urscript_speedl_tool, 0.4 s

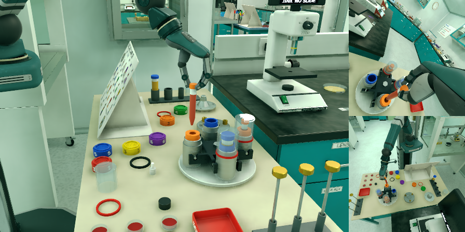R 53 234 782, 0 100 -1, 93 -1 -37, 14, tips 16 31 124, 21 60 126, 4 60 125. Base. Camera 485, 0 39 92, 100 0 0

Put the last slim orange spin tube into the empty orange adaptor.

speedl(in_tool([-0.015, 0.004, 0.014, 0.00, 0.02, 0.00]), a=5)
rq_move(254)
set_thumb([-0.001, -0.010, 0.003])
set_index([0.001, 0.005, 0.000])
set_middle([0.001, 0.005, 0.003])
set_base([0.000, 0.000, 0.000])
